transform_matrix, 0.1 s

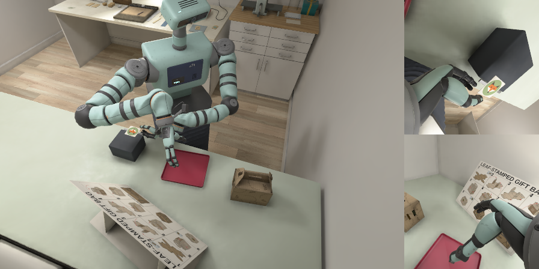R 528 -202 201, 27 39 -88, 78 -62 -3, 81, tips 12 -18 99, 18 97 99, 3 98 101. L 239 -285 75, -71 -71 0, 0 0 100, 22, tips 13 -22 105, 18 -56 105, 3 -57 105. Base. Camera 993 -359 872, -58 30 -76, 44 90 2
right matrix: 0.561 0.784 0.266 0.528 0.683 -0.620 0.386 -0.202 0.467 -0.034 -0.883 0.201; gripper: 0.081; thumb: 0.012 -0.018 0.099; index: 0.018 0.097 0.099; middle: 0.003 0.098 0.101
left matrix: 0.706 0.001 -0.708 0.239 -0.708 0.000 -0.706 -0.285 -0.001 1.000 0.001 0.075; gripper: 0.022; thumb: 0.013 -0.022 0.105; index: 0.018 -0.056 0.105; middle: 0.003 -0.057 0.105
base: 0.000 0.000 0.000

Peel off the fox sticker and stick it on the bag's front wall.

right matrix: 0.561 0.784 0.267 0.528 0.683 -0.620 0.386 -0.202 0.468 -0.034 -0.883 0.201; thumb: 0.013 -0.018 0.099
left matrix: 0.702 0.001 -0.712 0.234 -0.712 0.000 -0.702 -0.300 -0.001 1.000 0.001 0.076
